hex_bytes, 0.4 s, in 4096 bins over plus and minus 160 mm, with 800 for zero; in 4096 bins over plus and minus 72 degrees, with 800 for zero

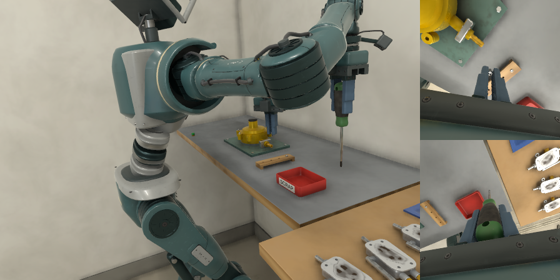R 287 150 652, -1 100 -2, 15 -2 -99, 32. L 188 284 979, 0 100 -1, 75 -1 -67, 8. Base. Camera 380, -3 29 96, 99 11 0

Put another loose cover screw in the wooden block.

800800800800800800FFF608A149F58097FC8A7FFF800800800
